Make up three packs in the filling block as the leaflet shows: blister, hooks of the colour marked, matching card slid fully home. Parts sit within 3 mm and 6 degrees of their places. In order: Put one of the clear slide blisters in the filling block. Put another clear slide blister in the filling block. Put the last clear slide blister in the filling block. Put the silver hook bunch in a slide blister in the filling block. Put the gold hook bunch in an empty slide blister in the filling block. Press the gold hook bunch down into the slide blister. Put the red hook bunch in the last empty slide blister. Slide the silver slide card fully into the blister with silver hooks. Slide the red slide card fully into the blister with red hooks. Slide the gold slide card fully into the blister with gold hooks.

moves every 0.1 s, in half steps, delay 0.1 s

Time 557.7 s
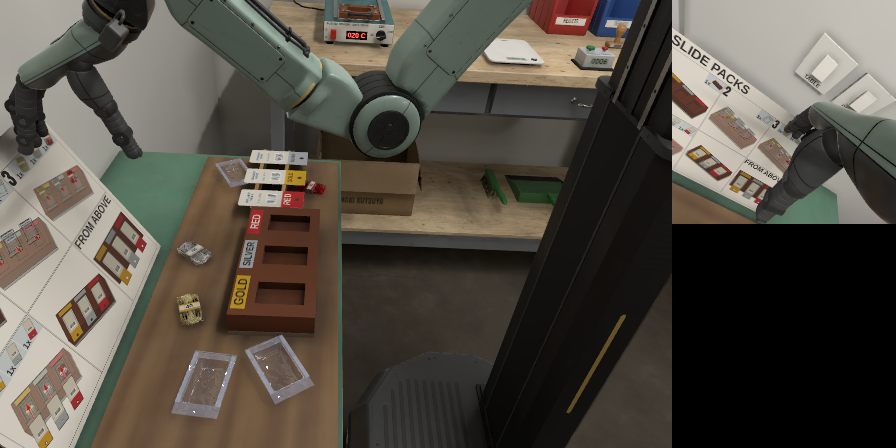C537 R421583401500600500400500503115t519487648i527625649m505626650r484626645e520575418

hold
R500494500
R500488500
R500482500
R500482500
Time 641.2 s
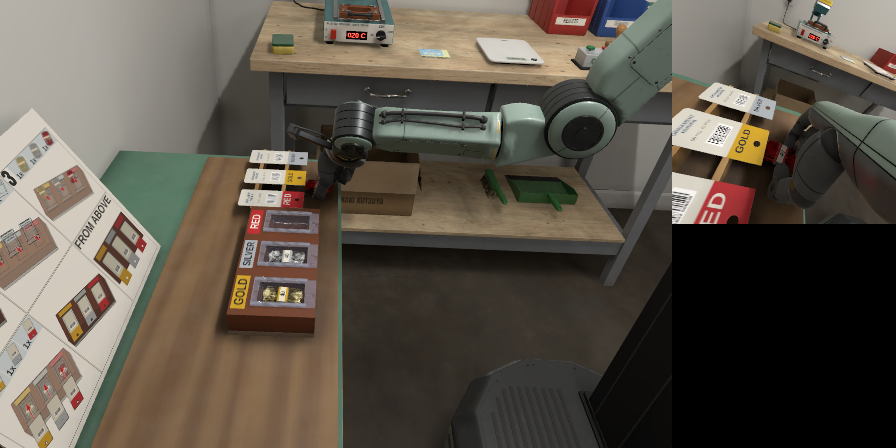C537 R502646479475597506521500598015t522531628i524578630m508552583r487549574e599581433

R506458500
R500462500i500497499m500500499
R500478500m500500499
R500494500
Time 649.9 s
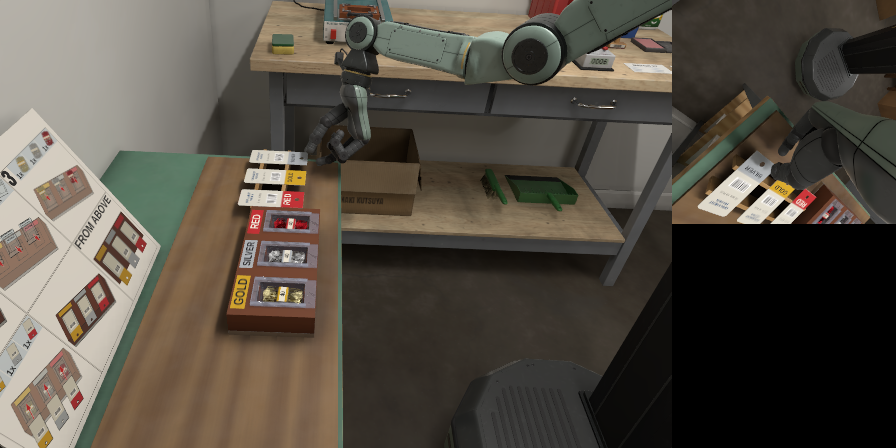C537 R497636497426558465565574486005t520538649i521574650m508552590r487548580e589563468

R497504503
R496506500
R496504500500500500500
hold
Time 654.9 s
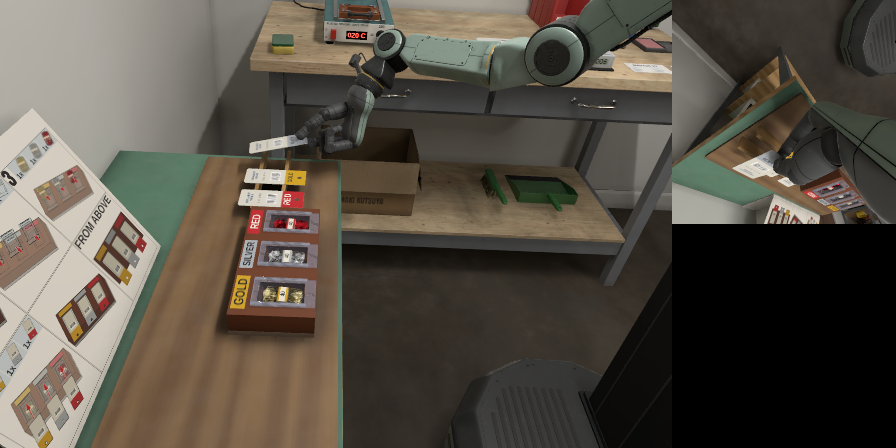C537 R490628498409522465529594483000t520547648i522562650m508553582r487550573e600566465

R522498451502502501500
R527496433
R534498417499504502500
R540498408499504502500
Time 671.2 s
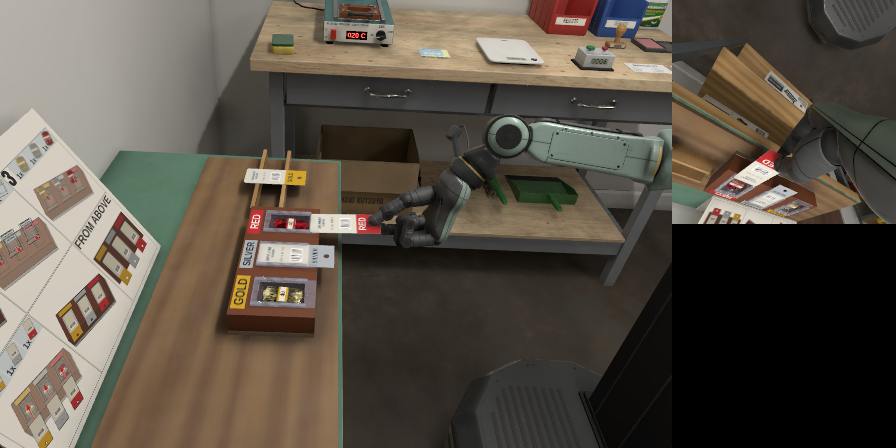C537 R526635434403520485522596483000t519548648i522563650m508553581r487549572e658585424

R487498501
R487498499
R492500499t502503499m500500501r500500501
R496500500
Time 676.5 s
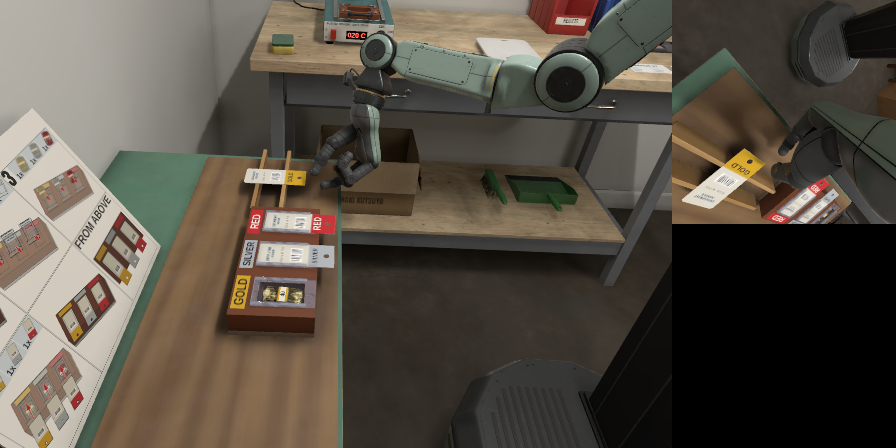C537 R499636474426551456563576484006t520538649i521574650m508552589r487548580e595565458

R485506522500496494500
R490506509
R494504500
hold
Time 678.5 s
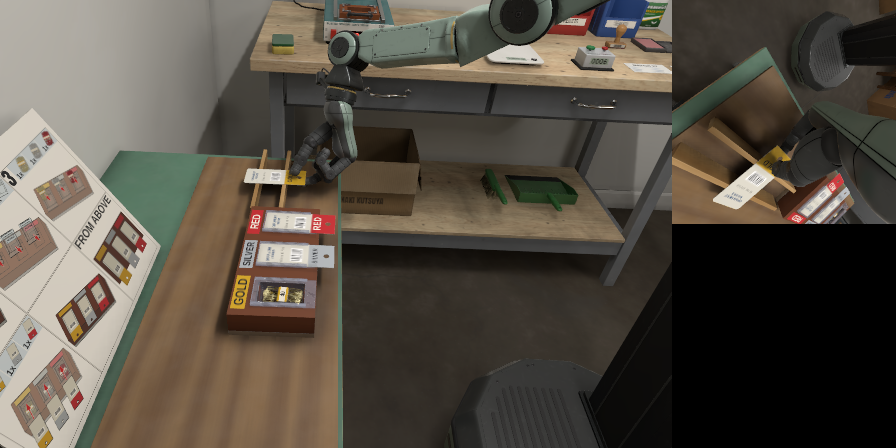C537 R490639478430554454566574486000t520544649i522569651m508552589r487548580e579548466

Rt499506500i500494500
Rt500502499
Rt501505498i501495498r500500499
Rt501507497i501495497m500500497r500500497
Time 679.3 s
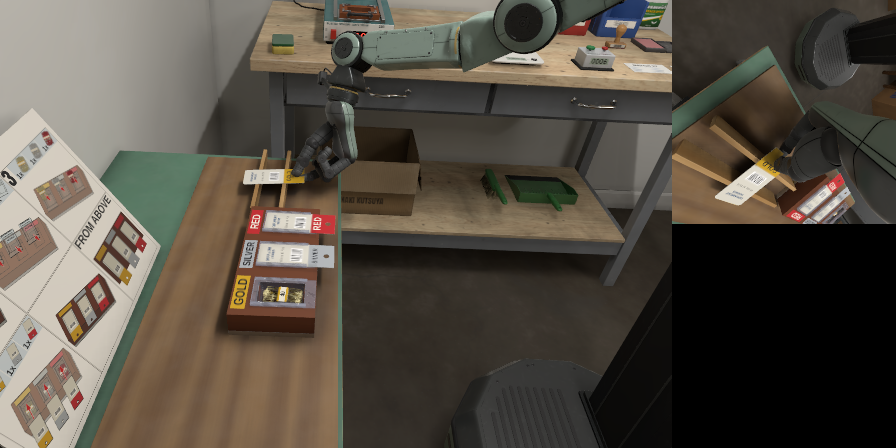C537 R490638479426549454560578486000t519549649i522565650m508552585r487549575e585555464

R504478500500500532500
R504472500497500538500m500501497r500501498
R503472499498500536500
R503472499499500530500
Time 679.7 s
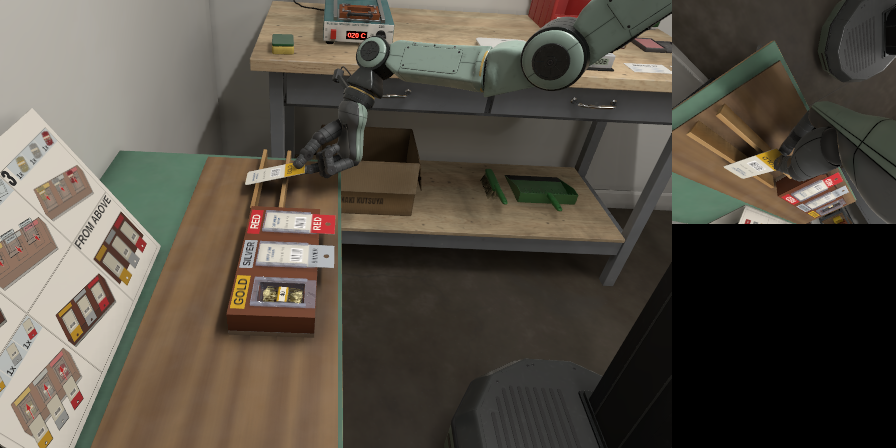C537 R490632478416528454539591485000t520550649i523564650m508553580r487549572e598566460

R503476499501500520500
hold
R497496501498500504500t501503499r500501499
Ri500497499m500500501
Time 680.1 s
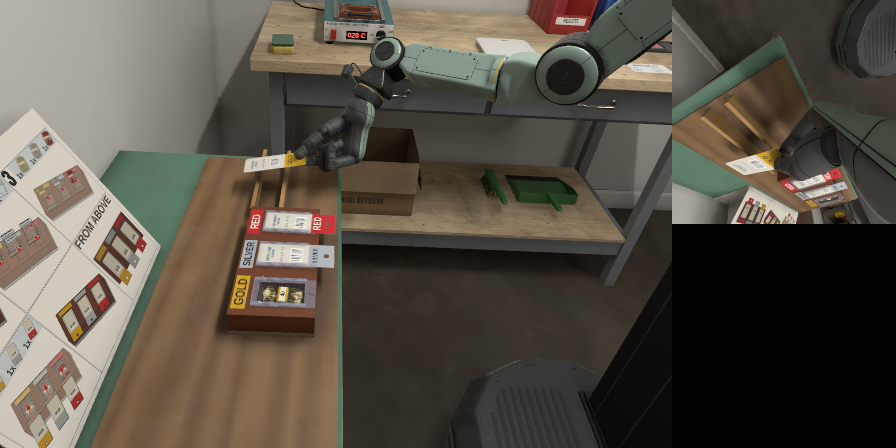C537 R490628478414521453531594485000t520549649i523564650m508553580r487550572e601569458

R500500500r500500501
R501502498
Rm500500501e500494500
R500502500e497482503
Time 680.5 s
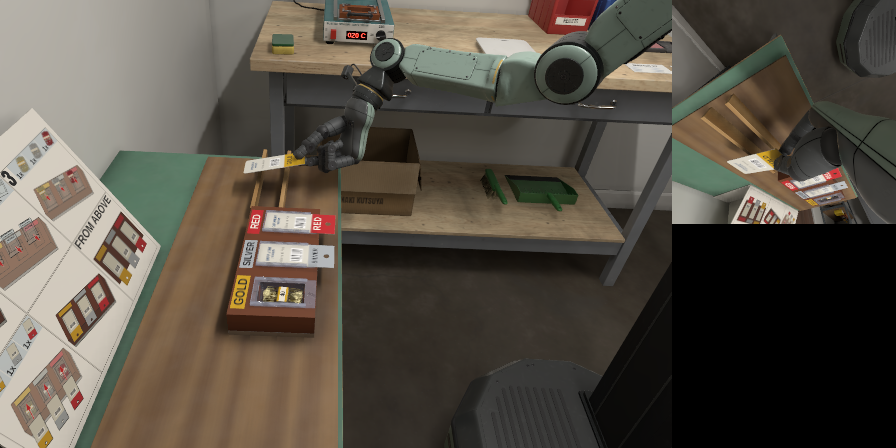C537 R490628478414520453530594485000t520549649i522564650m508553581r487550573e601568458

Re494468504
Re491460505
Re489456506
Re488454508
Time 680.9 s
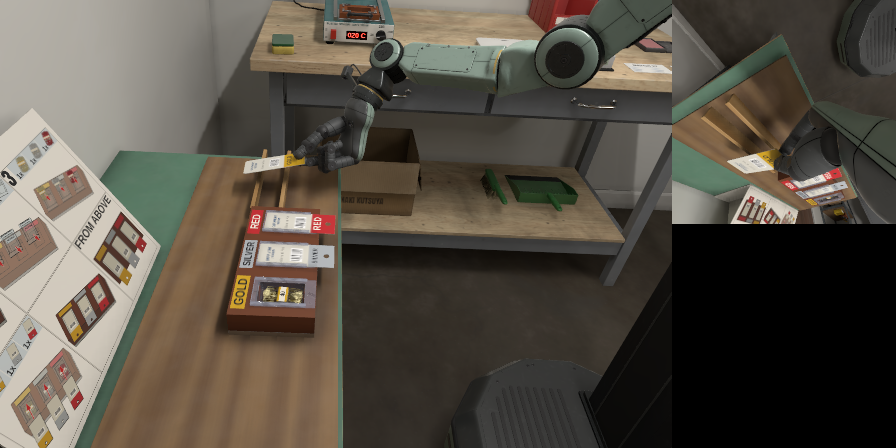C537 R490629479414520453530594485000t520549649i522564650m508553582r487550573e599560460

R501500498e488454508
R500498500e488458508
Re489466506
Re494478504
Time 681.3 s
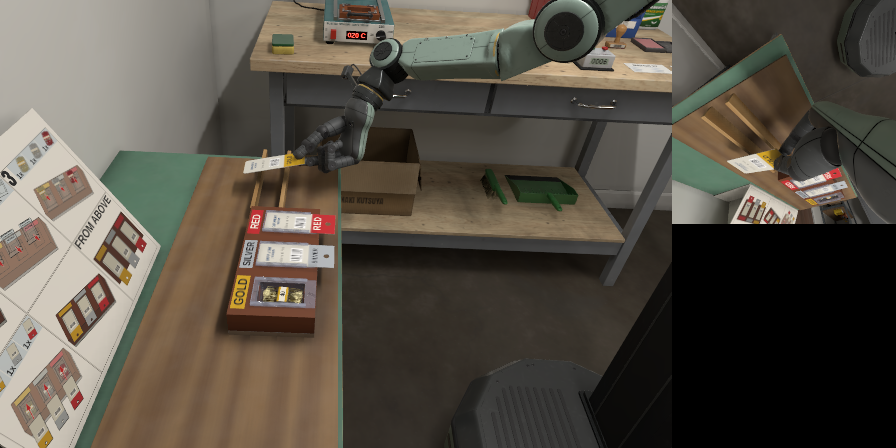C537 R490629478414520453530594485000t520549649i522564650m508553582r487550573e596551462

R500498500
hold
hold
hold
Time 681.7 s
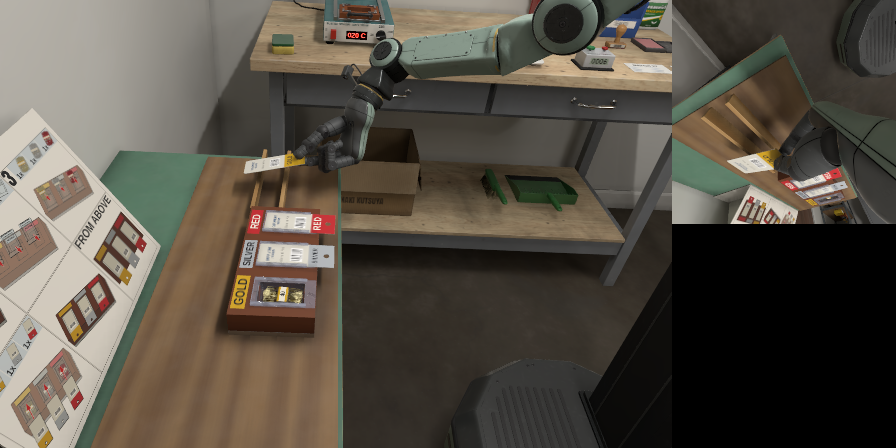C537 R490628478414520453530594485000t520549649i522564650m508553582r487550573e596550462

R508498486
R516498472
R527498455500502500500
R535496441500502500500
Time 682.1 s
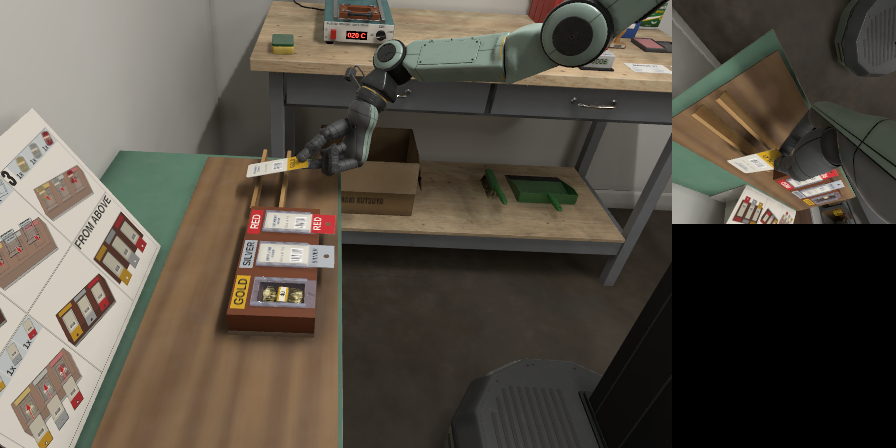C537 R494628473414521454531594485000t520549649i522564650m508553582r487550573e603556456

R541498426
R545496417500502500500
R551496408
R552496400i501496499
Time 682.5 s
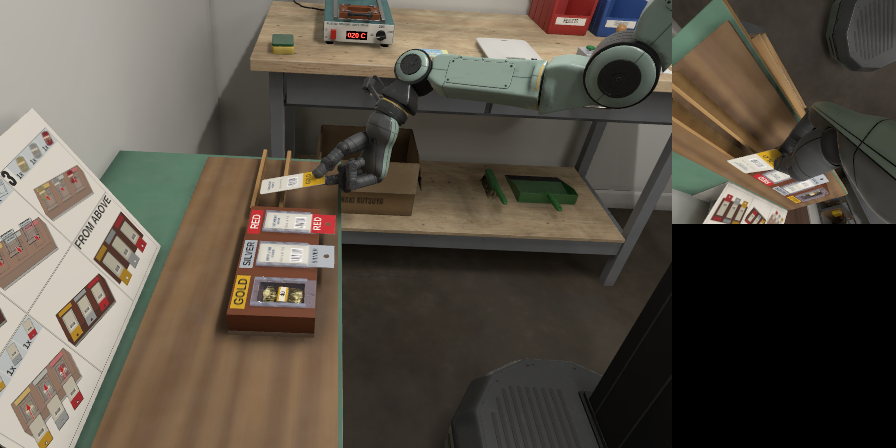C537 R504627455413522455532594485000t520549649i522564650m508553582r487550573e619566442

R552496394499502502500t502504499i501495498
R550496389t502505499m500500499r500500499
R548496388
R545496386497502501500
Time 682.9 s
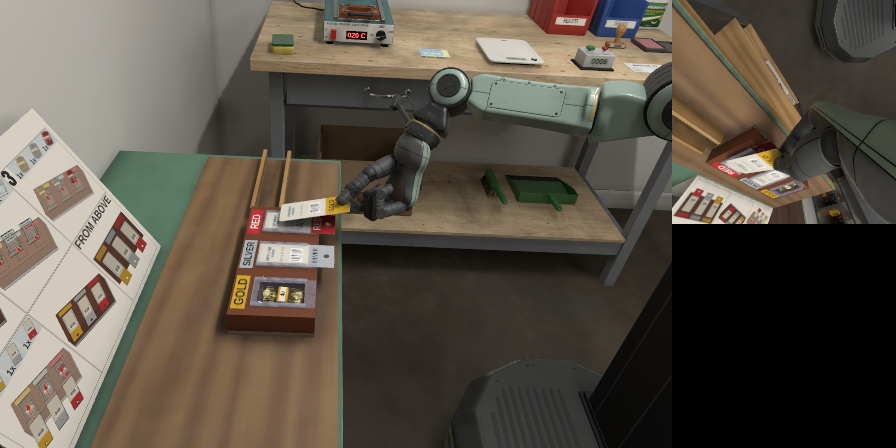C537 R515626431413522457532594485000t520549649i522563650m508553581r487550572e637570430

R540496387498502499500
R538496388
R536496387500500500500
R531496394
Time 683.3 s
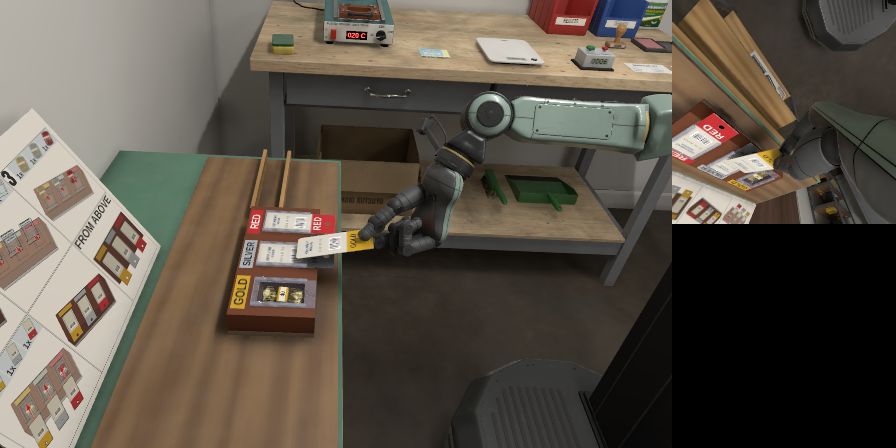C537 R523626406412523459532593484000t521549649i522564650m508553581r487550572e650571427

R523496408497500501500
R517496433
R510498461498500499500
R504500484
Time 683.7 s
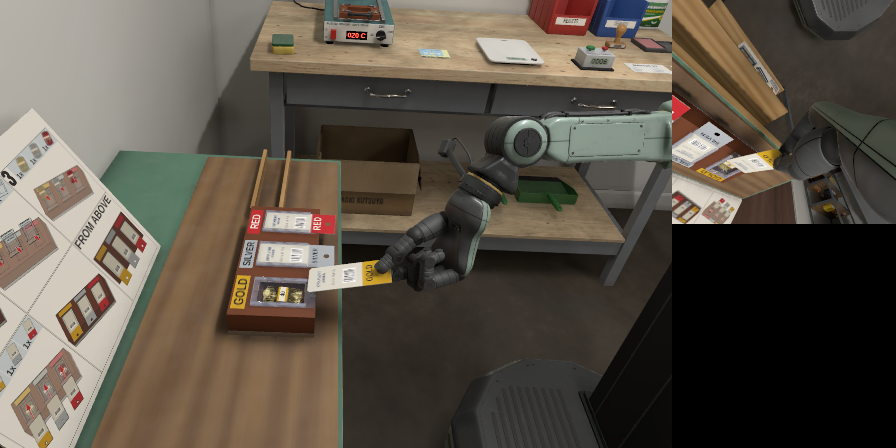C537 R527625391411523460532593483000t521549649i522564650m508553581r487550572e654570428

R500500496t500504499i500496499
Rt500503499i500497499
R500500500m500500501
R500502500r500500501
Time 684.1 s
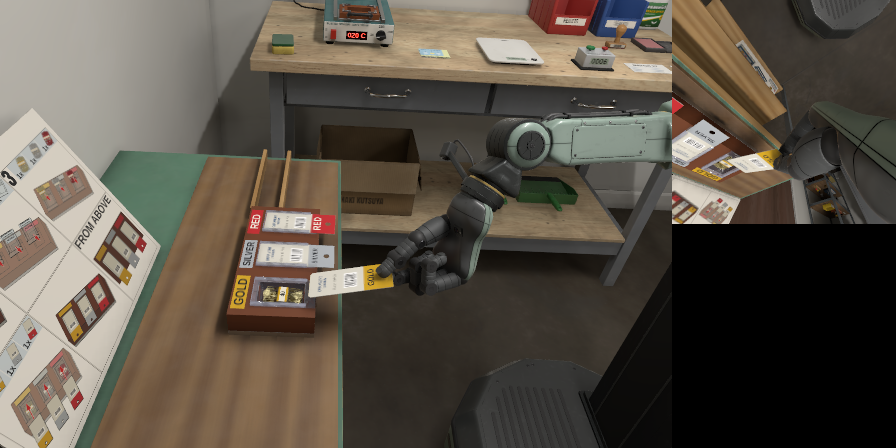C537 R527625390412523459532593483000t520549649i522564650m508553581r487550572e654570428

R500506500503498503500
R502510501504498506500
R504518500503498508500
R502520501505500509500
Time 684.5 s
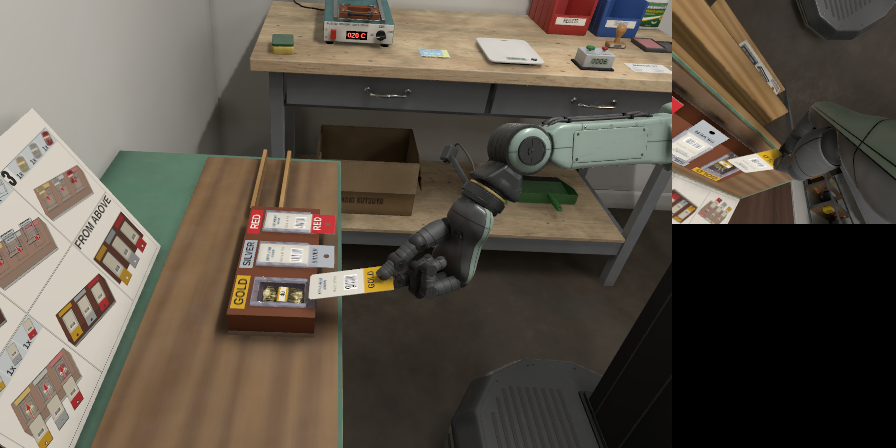C537 R528627390411520459528595486000t520549649i522564650m508553582r487550573e655570428

R502520501502500505500
R502520501
R502524501
R500524500
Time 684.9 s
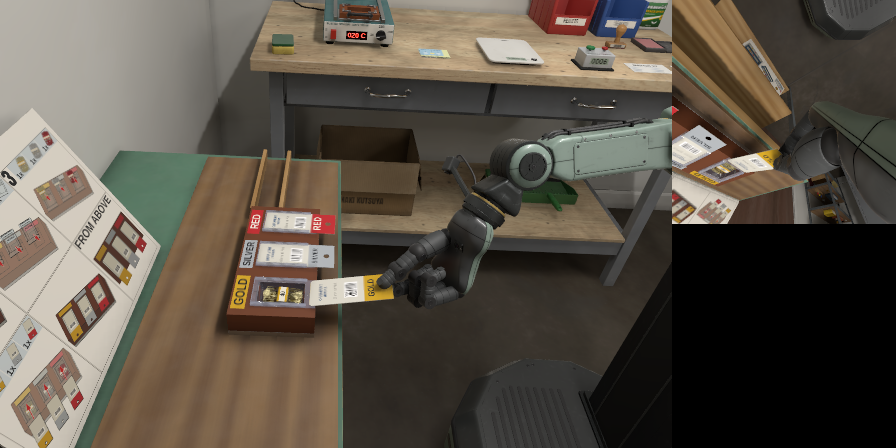C537 R528632390411518459526596486000t520549649i522564650m508553582r487550573e655570428

R500520500
R503512499
R503506499
hold
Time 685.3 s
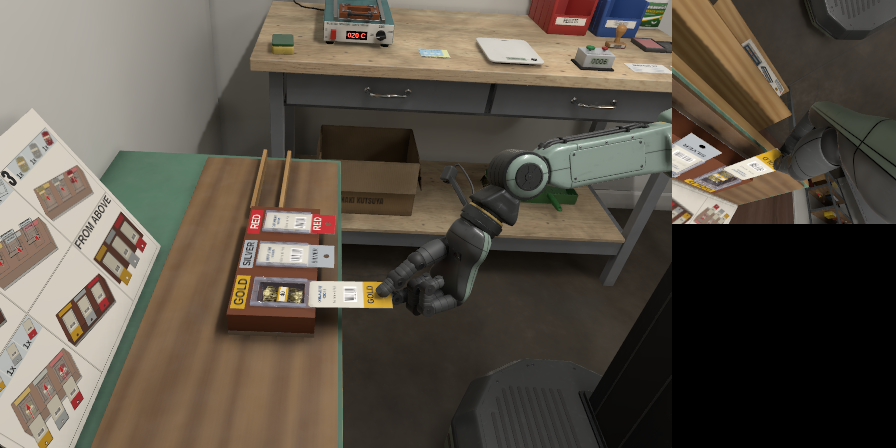C537 R528635390411518459526596487000t520549649i522564650m508553582r487550573e654570428

hold
hold
R496500500
R491502501
R489502500500502500500
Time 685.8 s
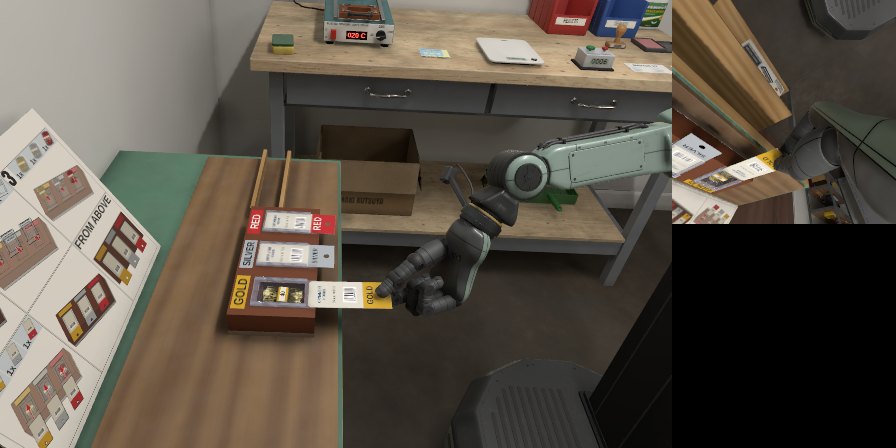C537 R527635390411518459526596487000t520549649i522564650m508553582r487550573e653570428

R487500499
R485500500
R483500499
R485500500
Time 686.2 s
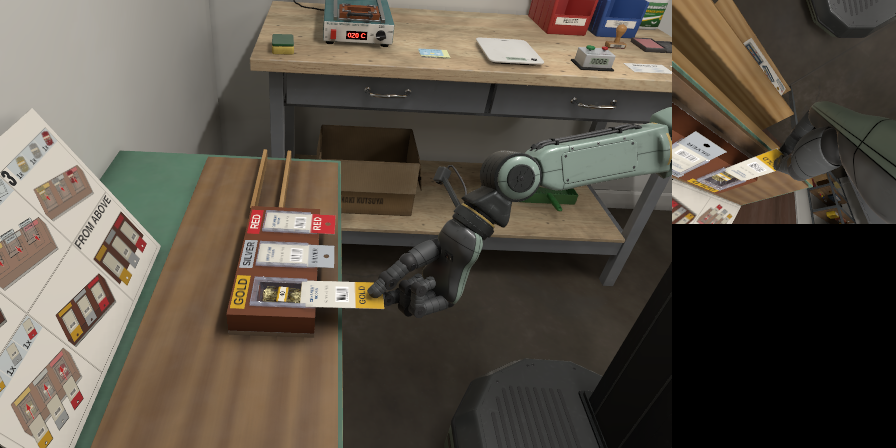C537 R524635390410518459526596486000t520549649i522564650m508553582r487550573e650571427

R491500501
R496500500
hold
hold
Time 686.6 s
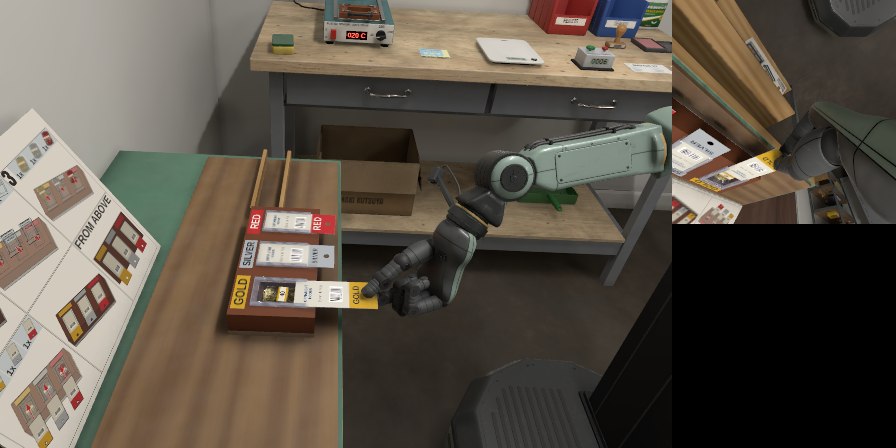C537 R523635390411519459526596486000t520549649i522564650m508553582r487550573e649571427

R491500501
R480500501501500498500
R470500500502500496500
R461500501500500494500
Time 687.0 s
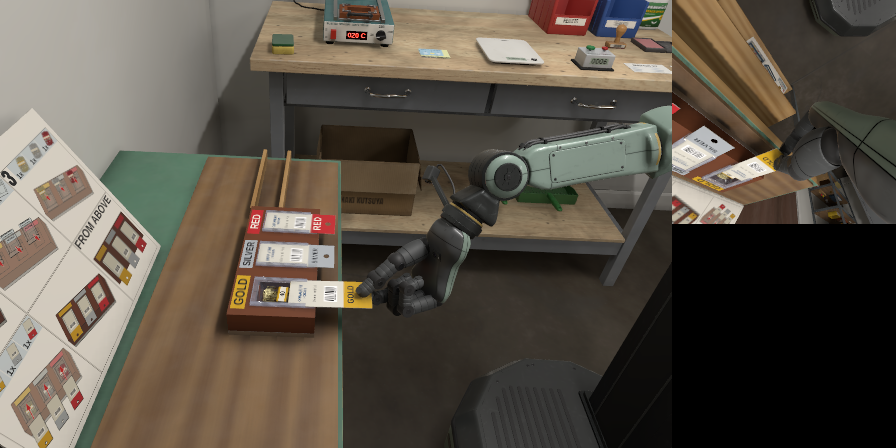C537 R519635390411520459527595487000t520549649i522564650m508553582r487550573e645571426

R452500500500500494500
R452500500500500494500
R459500500500500494500
R465500501500500496500
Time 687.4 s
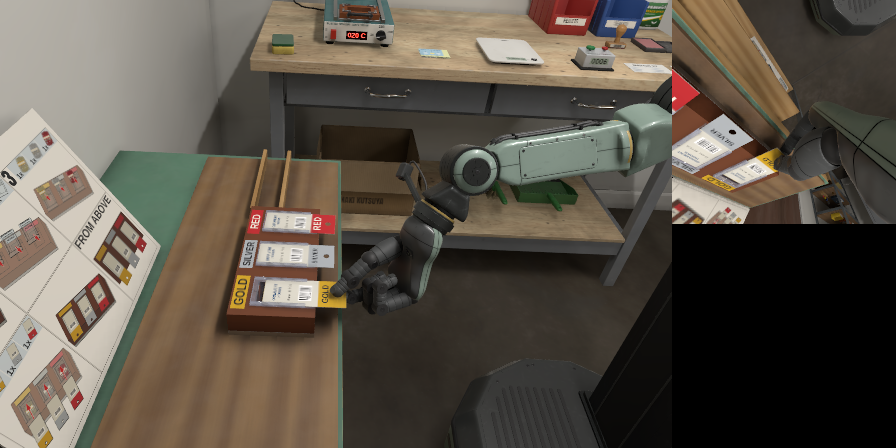C537 R509636390412524459531594487000t519549649i522564650m508553582r487550573e633570425

R478500500
R489500500
hold
hold
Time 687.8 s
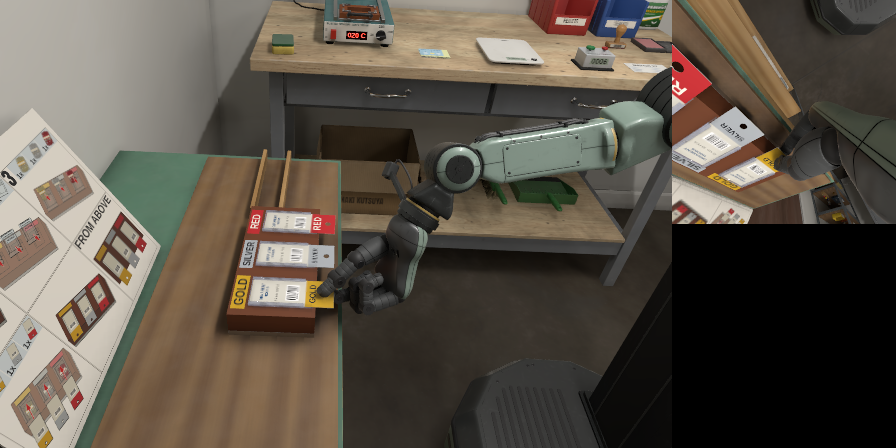C537 R506636390412524459532594487000t519550649i522564650m508553582r487550573e630569425

hold
Ri501497499
Rt501501500i500499500
Rt500499500i500501500
hold
Rt500498500i500501500
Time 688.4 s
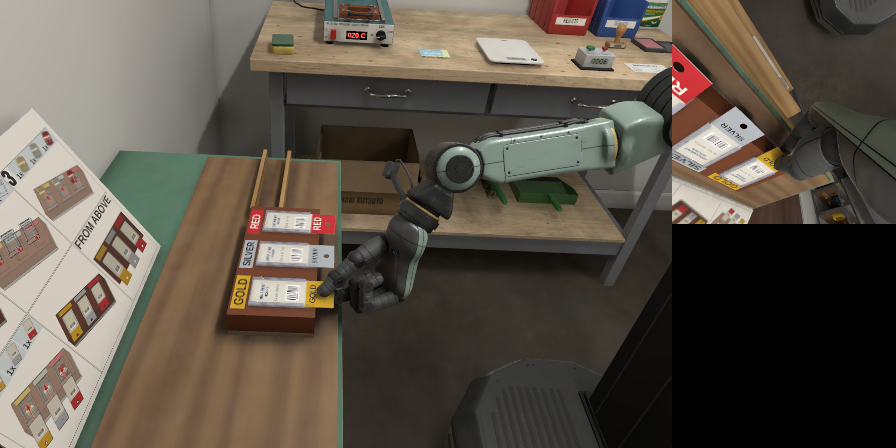C537 R506636390412524459532594487000t519549649i522565650m508553582r487550573e630569424

R498500499i500501500
Rt500496500i499503500
Rt500492500i499506500m500500502r500499502
Rm500499504r500499504
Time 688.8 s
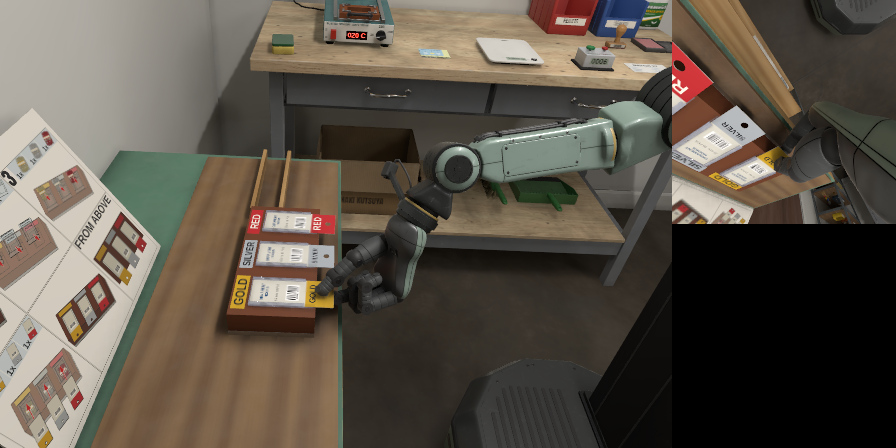C537 R505636390412524459532594487000t519546649i522567650m508553582r487550573e630569424

Rm500498505r500499505
Rt501498500i500502500m500499504r500500504
Rm500500503r500500503
Rm500501502
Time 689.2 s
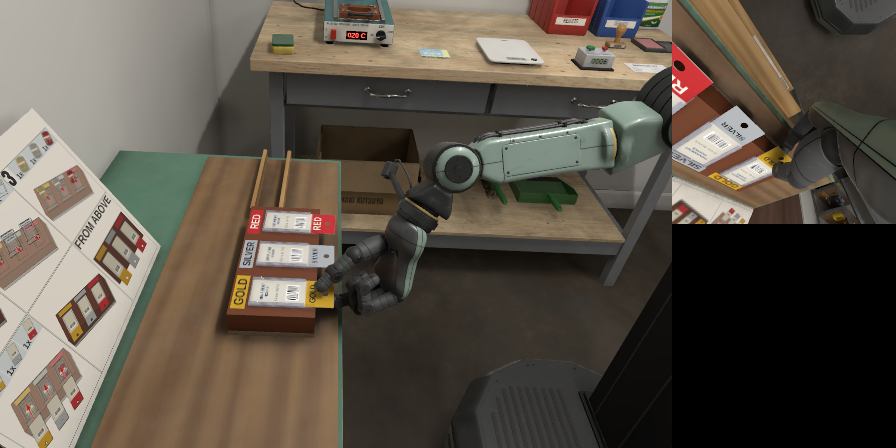C537 R506636390412524459532594487003t519540649i521572650m508552588r487549579e630569424

Rm500501502
hold
hold
R509500499t500496500i499504500
R519498501t500493500i499507500
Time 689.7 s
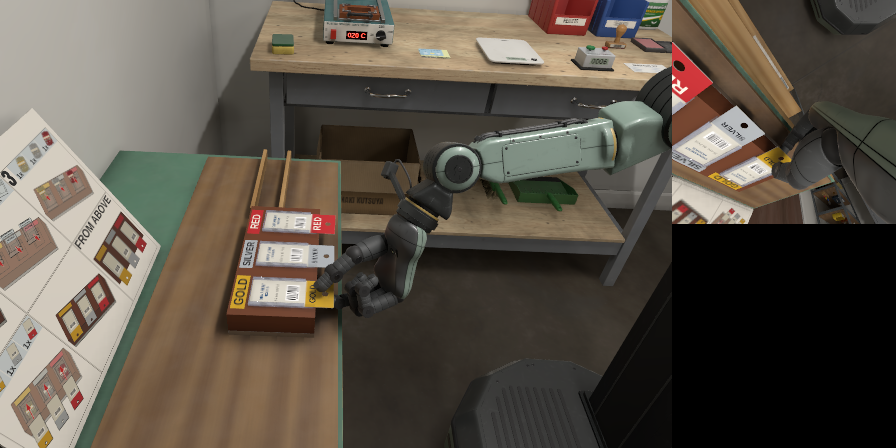C537 R506636390412524459532594487005t520539649i521573650m508553590r487549579e630569425

R533488503t500490500i499510500
R541474506t500489500i499511500
R537450511t500489500i499511500
R529428514t500492500i499508500
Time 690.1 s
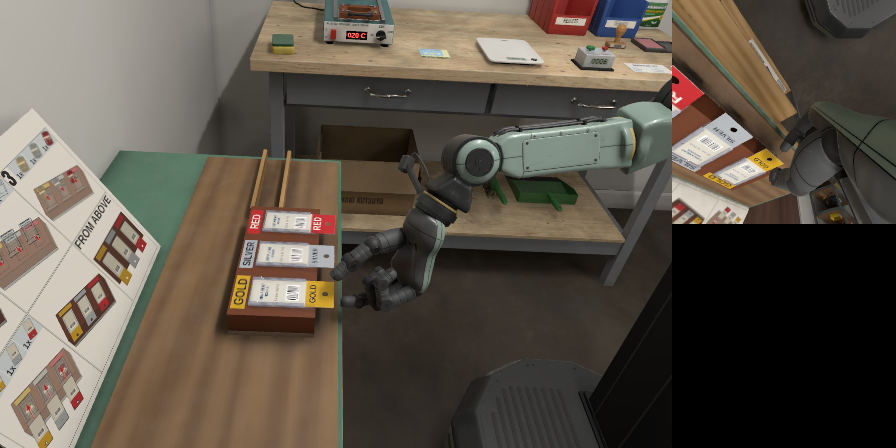C537 R514629392412525459532594487024t519527649i520586650m508553590r487549579e640570426

R522418515t500495500
R518420514
R512438512
R508460508
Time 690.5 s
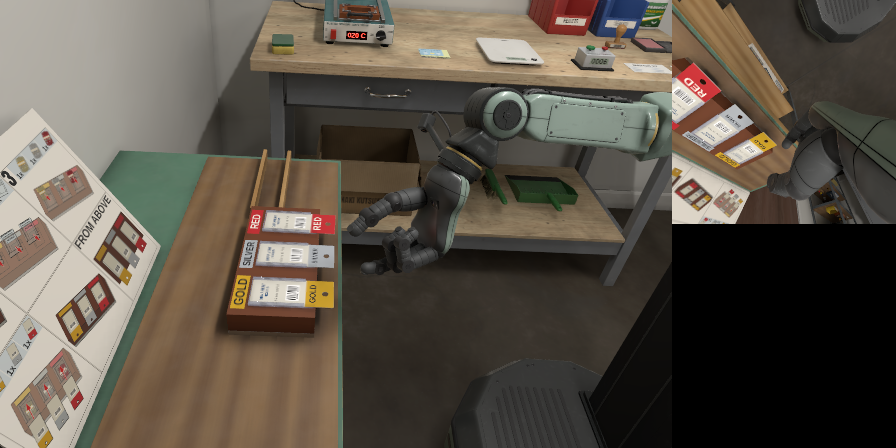C537 R519613395412525459533594487031t519522649i519590650m508553590r487549579e646571427

R503480503
hold
hold
hold
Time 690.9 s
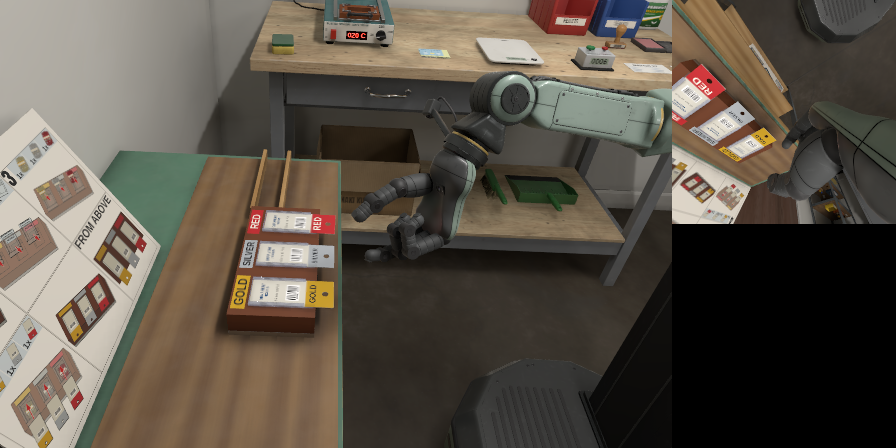C537 R519611395412524459532594487031t519522649i519590650m508553590r487549579e647571427

hold
hold
hold
hold
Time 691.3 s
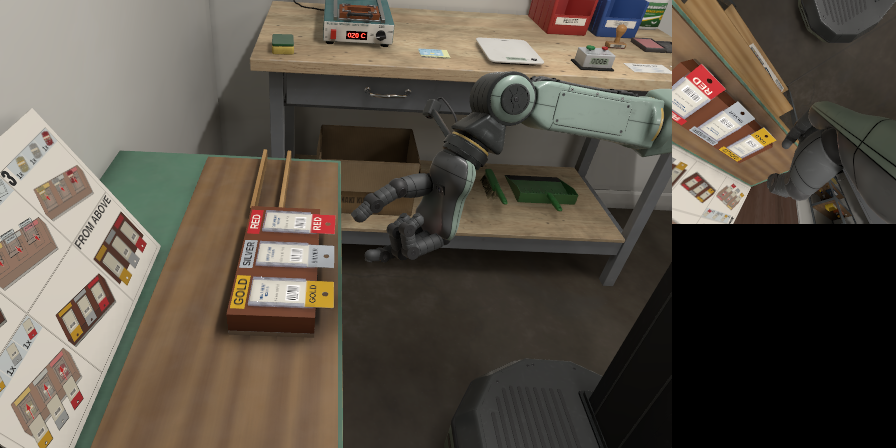C537 R519611395412524459532594487031t519522649i519590650m508553590r487549579e647571427

hold
hold
hold
hold
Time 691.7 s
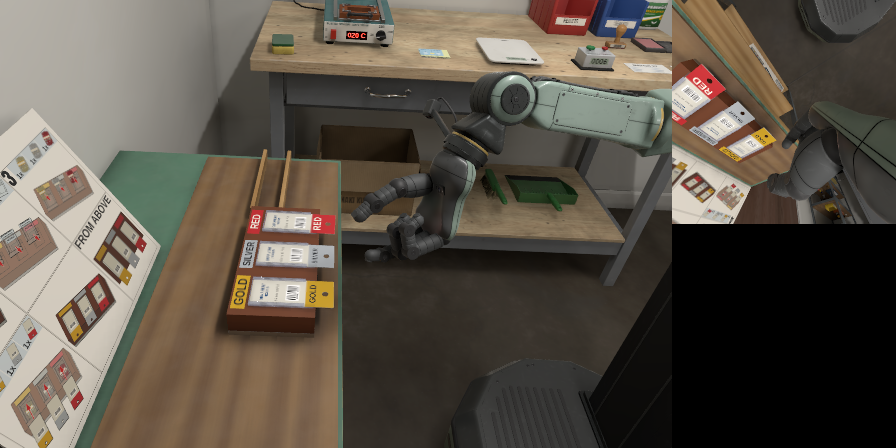C537 R519611395412524459532594487031t519522649i519590650m508553590r487549579e647571427

done
